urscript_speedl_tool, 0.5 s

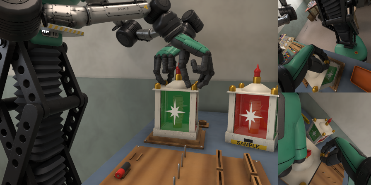R 152 52 614, 1 100 1, 100 -1 -10, 13, tips 15 32 125, 24 59 126, 6 60 126, -10 40 66, -21 39 59. L 88 54 745, 1 100 2, 85 -2 53, 13, tips 15 -32 125, 24 -60 126, 6 -60 125, -10 -41 66, -21 -39 59. Base. Camera 1028, 0 13 99, 100 0 0

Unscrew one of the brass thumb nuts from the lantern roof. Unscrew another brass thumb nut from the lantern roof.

speedl(in_tool([0.001, -0.002, 0.002, 0.02, 0.01, -1.38]), a=5) # right
rq_move(255) # right
set_thumb([0.003, 0.033, -0.011]) # right
set_index([-0.003, -0.012, -0.006]) # right
set_middle([-0.002, -0.013, -0.008]) # right
set_ring([0.000, 0.000, -0.009]) # right
set_little([0.001, 0.001, -0.009]) # right
speedl(in_tool([0.000, 0.001, 0.001, 0.00, -0.01, -1.37]), a=5) # left
rq_move(255) # left
set_thumb([0.003, -0.029, -0.011]) # left
set_index([-0.004, 0.014, -0.007]) # left
set_middle([0.000, 0.013, -0.005]) # left
set_ring([0.000, 0.000, -0.010]) # left
set_little([0.002, -0.002, -0.009]) # left
set_base([0.000, 0.000, 0.000])
